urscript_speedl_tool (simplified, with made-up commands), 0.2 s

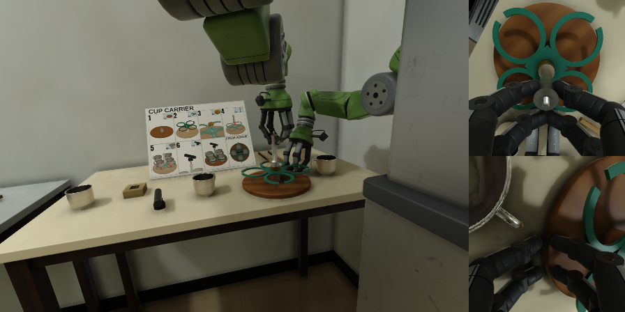R 193 258 738, -33 89 -31, -64 -46 -62, 7, tips 18 -12 146, 18 11 146, -18 12 147, -18 -11 147. L 123 136 672, 0 100 0, -72 0 70, 9, tips 19 11 146, 18 -14 145, -18 -5 145, -18 5 145. Base. Camera 1080, -2 26 97, 100 8 0

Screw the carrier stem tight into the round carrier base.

right: speedl(in_tool([0.000, 0.000, 0.000, 0.00, 0.00, 0.00]), a=5)
right: rq_move(255)
right: set_thumb([0.000, 0.000, 0.000])
right: set_index([0.000, 0.000, 0.000])
right: set_middle([0.000, 0.000, 0.000])
right: set_ring([0.000, 0.000, 0.000])
left: speedl(in_tool([0.003, -0.036, 0.001, -0.01, 0.01, 2.12]), a=5)
left: rq_move(255)
left: set_thumb([0.000, 0.000, 0.000])
left: set_index([0.000, 0.000, 0.000])
left: set_middle([0.000, 0.000, 0.000])
left: set_ring([0.000, 0.000, 0.000])
set_base([0.000, 0.000, 0.00])
